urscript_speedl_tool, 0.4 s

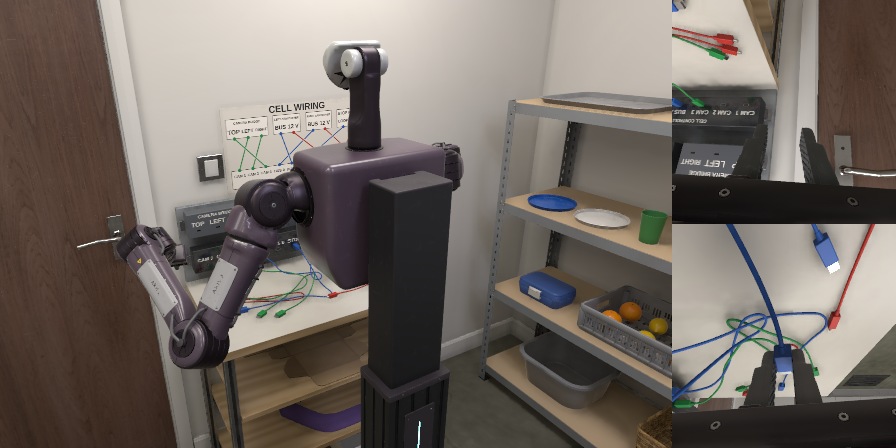R -20 675 1481, -42 85 -33, 62 0 -78, 15. L -476 583 1194, -21 64 74, -96 0 -28, 31. Base. Camera 792, -1 36 93, 100 2 0

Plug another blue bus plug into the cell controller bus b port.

speedl(in_tool([-0.047, -0.031, 0.011, 0.41, -0.01, 0.62]), a=5) # right
rq_move(255) # right
speedl(in_tool([0.000, 0.000, 0.000, 0.00, 0.00, 0.00]), a=5) # left
rq_move(184) # left
set_base([0.000, 0.000, 0.000])
